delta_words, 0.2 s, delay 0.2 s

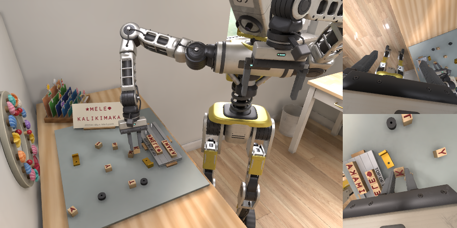R -148 686 804, 10 95 -29, -95 0 -32, 25. L 248 291 552, 0 100 0, -99 0 16, 110. Base. Camera 766, 0 54 84, 100 0 0

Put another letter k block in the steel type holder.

R right 65 down 1 away 69 ccw 5 close 24 L right 0 B500500500
